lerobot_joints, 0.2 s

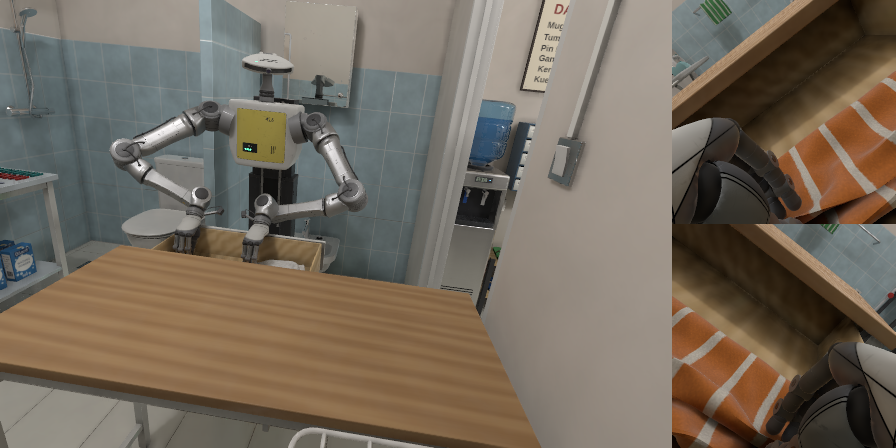R joints 51 48 -104 119 -7 -77 115, 522 -138 712, 18 0 -98, 98 0 18, 5, tips 17 41 134, 25 62 135, 7 63 135, -11 62 131. L joints 44 41 -93 117 -6 -82 105, 521 92 712, 17 0 -98, -98 0 -17, 6, tips 17 -40 134, 24 -63 135, 7 -63 135, -11 -64 131. Torso joints 685. Base. Camera 1664 482 1322, -94 -7 -34, -11 99 10
{"right_j1.pos": 51.5, "right_j2.pos": 48.4, "right_j3.pos": -103.5, "right_j4.pos": 119.4, "right_j5.pos": -6.6, "right_j6.pos": -76.8, "right_j7.pos": 114.8, "right_grip.pos": 5, "right_thumb_x.pos": 17.0, "right_thumb_y.pos": 40.8, "right_thumb_z.pos": 134.0, "right_index_x.pos": 24.7, "right_index_y.pos": 62.3, "right_index_z.pos": 135.2, "right_middle_x.pos": 6.6, "right_middle_y.pos": 62.7, "right_middle_z.pos": 135.3, "right_ring_x.pos": -11.2, "right_ring_y.pos": 62.4, "right_ring_z.pos": 130.9, "left_j1.pos": 44.1, "left_j2.pos": 41.2, "left_j3.pos": -93.0, "left_j4.pos": 117.3, "left_j5.pos": -6.1, "left_j6.pos": -81.9, "left_j7.pos": 105.5, "left_grip.pos": 6, "left_thumb_x.pos": 16.9, "left_thumb_y.pos": -40.5, "left_thumb_z.pos": 133.5, "left_index_x.pos": 24.4, "left_index_y.pos": -63.0, "left_index_z.pos": 135.3, "left_middle_x.pos": 6.7, "left_middle_y.pos": -63.2, "left_middle_z.pos": 135.1, "left_ring_x.pos": -11.2, "left_ring_y.pos": -63.6, "left_ring_z.pos": 131.2, "t1.pos": 685.2, "forward.pos": 0.0, "left.pos": 0.0, "turn_left.pos": 0.0}

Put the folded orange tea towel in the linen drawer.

{"right_j1.pos": 51.5, "right_j2.pos": 48.7, "right_j3.pos": -103.4, "right_j4.pos": 119.9, "right_j5.pos": -6.6, "right_j6.pos": -76.9, "right_j7.pos": 114.7, "right_grip.pos": 15, "right_thumb_x.pos": 15.8, "right_thumb_y.pos": 35.1, "right_thumb_z.pos": 134.6, "right_index_x.pos": 24.6, "right_index_y.pos": 65.6, "right_index_z.pos": 135.2, "right_middle_x.pos": 6.6, "right_middle_y.pos": 65.8, "right_middle_z.pos": 135.3, "right_ring_x.pos": -11.2, "right_ring_y.pos": 66.6, "right_ring_z.pos": 130.9, "left_j1.pos": 44.1, "left_j2.pos": 41.3, "left_j3.pos": -93.0, "left_j4.pos": 117.6, "left_j5.pos": -6.1, "left_j6.pos": -82.1, "left_j7.pos": 105.4, "left_grip.pos": 17, "left_thumb_x.pos": 15.3, "left_thumb_y.pos": -33.2, "left_thumb_z.pos": 134.3, "left_index_x.pos": 24.9, "left_index_y.pos": -66.1, "left_index_z.pos": 135.4, "left_middle_x.pos": 6.6, "left_middle_y.pos": -67.1, "left_middle_z.pos": 135.3, "left_ring_x.pos": -11.2, "left_ring_y.pos": -66.7, "left_ring_z.pos": 131.2, "t1.pos": 685.3, "forward.pos": 0.0, "left.pos": 0.0, "turn_left.pos": 0.0}
